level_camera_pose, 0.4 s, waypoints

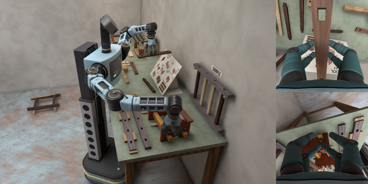R 182 815 896, 1 98 22, -100 0 4, 35, tips 18 -25 131, 19 25 131, -19 8 131, -19 -8 131. L 104 669 1666, 0 100 1, -38 -1 92, 29, tips 19 22 130, 19 -23 131, -19 -23 131, -19 22 130. Base. Camera 1010, 0 53 85, 100 0 0
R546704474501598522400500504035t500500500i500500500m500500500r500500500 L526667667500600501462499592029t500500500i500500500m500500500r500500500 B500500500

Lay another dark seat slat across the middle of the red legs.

R546704474501598522400500504034m500501500r500501501 L528667655500600500477500597014t499473488i500543474m500543474r500459475
